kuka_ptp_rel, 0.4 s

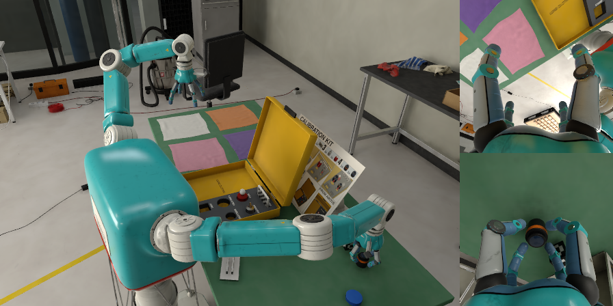R joints 91 61 -100 55 113 -75 -71, 591 -444 37, 1 0 -100, 18 98 0, 47, tips 0 -31 123, 28 0 122, 0 30 122, -29 0 122. L joints 156 85 -118 104 -47 103 -48, 350 334 357, 0 0 -100, 0 -100 0, 126, tips 0 73 123, 73 0 123, 0 -73 123, -73 0 123. Torso joints 340. Base. Camera -164 -861 952, 42 71 -56, 86 -52 -1

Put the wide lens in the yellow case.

R: PTP_REL {A1 -0.24, A2 0.03, A3 0.04, A4 0.14, A5 -0.08, A6 0.25, A7 0.05}
R: GRIP(46.9)
R: SET_thumb({thumb_x 0.0, thumb_y 0.1, thumb_z 1.0})
R: SET_index({index_x 3.5, index_y 0.0, index_z 1.1})
R: SET_middle({middle_x 0.0, middle_y 1.5, middle_z 1.1})
R: SET_ring({ring_x -2.5, ring_y 0.0, ring_z 1.1})
